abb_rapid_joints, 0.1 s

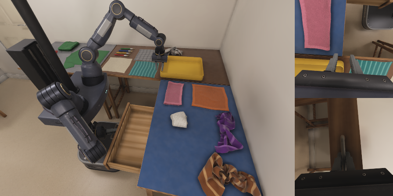R joints 48 117 -19 105 -68 -116 -139, 261 -130 718, 94 33 -6, 6 1 100, 10. L joints 14 40 9 82 -30 59 -86, 539 296 967, -1 0 -100, -100 9 1, 33. Torso joints 577. Base. Camera 597 -612 1589, -13 68 -72, 99 13 -5
T_ROB_R: MoveAbsJ [48.5,117.5,-19.4,105.1,-68.1,-115.8,-139.3], vmax, fine, tool0;
T_ROB_R: g_MoveTo 10.0;
T_ROB_L: MoveAbsJ [13.7,40.4,8.9,82.1,-30.3,59.3,-85.8], vmax, fine, tool0;
T_ROB_L: g_MoveTo 33.3;
Set_torso [576.7];
Set_base [0.0,0.0,0.0];

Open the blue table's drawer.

T_ROB_R: MoveAbsJ [49.3,118.5,-20.7,105.2,-68.8,-116.5,-140.6], vmax, fine, tool0;
T_ROB_R: g_MoveTo 1.0;
T_ROB_L: MoveAbsJ [13.7,40.3,8.9,82.1,-30.3,59.3,-85.8], vmax, fine, tool0;
Set_base [0.1,-0.1,0.0];
